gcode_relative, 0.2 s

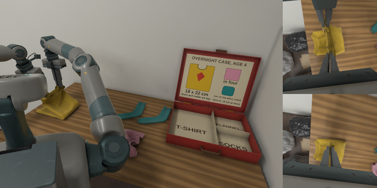R 741 -48 138, -5 -6 -100, -60 -80 8, 7. L 632 34 136, 7 -25 -96, -59 -79 16, 5. Base. Camera -365 -150 651, 81 -33 -48, -34 -94 6

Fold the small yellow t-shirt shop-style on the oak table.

T1 G91 G1 X9.2 Y11.9 Z-18.7 A-0.2 B0.3 C0.0 S6.2
T2 G91 G1 X7.8 Y11.9 Z-18.5 A-0.7 B0.5 C0.0 S6.2
